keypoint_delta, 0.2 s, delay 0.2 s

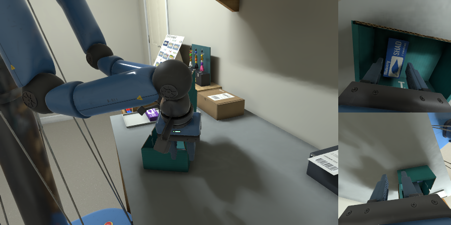R 15 316 500, 7 94 34, -98 -1 21, 34. L -19 396 682, 0 100 0, 21 0 98, 58. Base. Camera 449, -2 38 93, 100 6 0

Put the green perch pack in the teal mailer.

R499500500 L504443568481500512521499486 B500500500
